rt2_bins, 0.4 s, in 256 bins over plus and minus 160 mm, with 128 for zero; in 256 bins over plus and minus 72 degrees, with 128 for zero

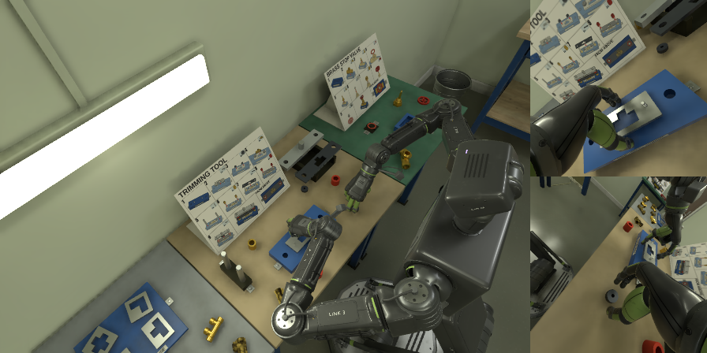R 322 -145 41, -1 -1 -100, 13 99 -1, 46, tips 15 16 124, 24 77 126, 6 78 125, -10 40 66, -21 39 60. L 431 84 49, 1 -2 -100, -99 13 -1, 75, tips 15 -1 125, 24 -91 126, 6 -91 125, -10 -42 59, -22 -41 53. Base. Camera 167 585 1143, 39 -47 -79, -81 -58 -6

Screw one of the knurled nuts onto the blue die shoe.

0 128 128 128 128 128 128 133 128 128 128 128 128 128 128 128 128 128 128 128 128 128 128 137 112 146 128 128 135 62 128 127 128 128 128 128 128 128 128 128 128 130 128 128 130 128 128 128
